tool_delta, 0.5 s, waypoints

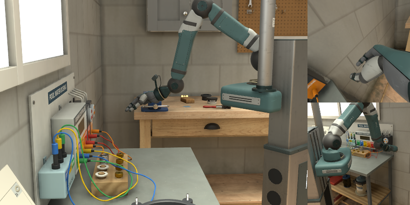R -111 313 1653, -73 51 -45, -44 16 89, 16, tips 15 25 125, 15 68 126, 6 43 74. Base. Camera 463, 0 17 99, 100 0 0

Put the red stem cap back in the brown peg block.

R539351620532489487500t500500500i500500500m500500501 B500500500
